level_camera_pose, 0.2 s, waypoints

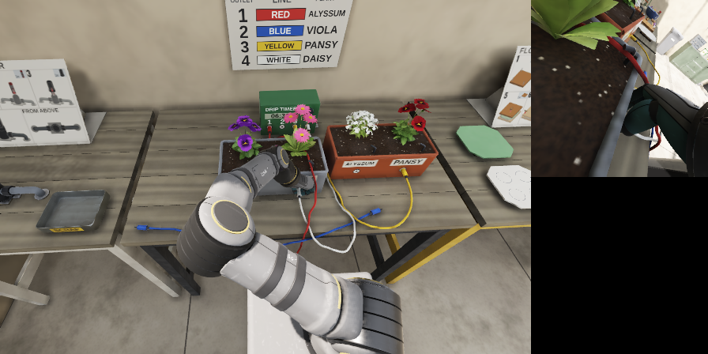R 108 669 442, -9 98 16, 99 10 -6, 9, tips 11 29 105, 20 49 106, 7 51 105. Base. Head -3 53. Camera 1558, 0 80 60, 100 0 0
R527667360491598516599510494009t500500500i500500500m500500500 B500500500 E500500

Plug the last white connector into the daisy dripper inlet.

R526667360490598516599511495000t505525489i498487495m498487494
